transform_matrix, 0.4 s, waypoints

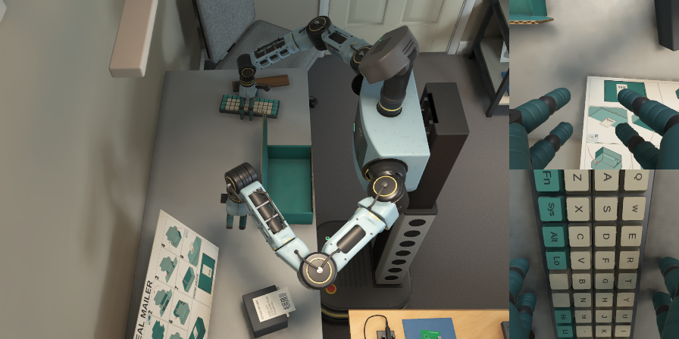R 476 -449 819, 0 0 -100, 16 99 0, 112, tips 19 -66 131, 19 66 131, -19 66 131, -19 -66 131. L 487 203 1071, 14 -1 -99, 1 100 -1, 41, tips 18 29 131, 19 -29 131, -19 -29 131, -19 29 131. Base. Camera 355 916 2409, 5 -55 -83, -100 -2 -5
right matrix: -0.987 0.160 0.001 0.476 0.160 0.987 0.001 -0.449 -0.001 0.001 -1.000 0.819; gripper: 0.112; thumb: 0.019 -0.066 0.131; index: 0.019 0.066 0.131; middle: -0.019 0.066 0.131; ring: -0.019 -0.066 0.131
left matrix: -0.990 0.008 0.142 0.487 0.007 1.000 -0.008 0.203 -0.142 -0.007 -0.990 1.071; gripper: 0.041; thumb: 0.018 0.029 0.131; index: 0.019 -0.029 0.131; middle: -0.019 -0.029 0.131; ring: -0.019 0.029 0.131
base: 0.000 0.000 0.000

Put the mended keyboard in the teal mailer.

right matrix: -0.987 0.160 0.003 0.477 0.160 0.987 0.001 -0.449 -0.002 0.001 -1.000 0.818; gripper: 0.091; thumb: 0.019 -0.053 0.131; index: 0.019 0.054 0.131; middle: -0.019 0.053 0.131; ring: -0.019 -0.053 0.131
left matrix: -0.990 0.008 0.141 0.487 0.007 1.000 -0.008 0.203 -0.141 -0.007 -0.990 1.071; thumb: 0.019 0.028 0.131; middle: -0.019 -0.028 0.131
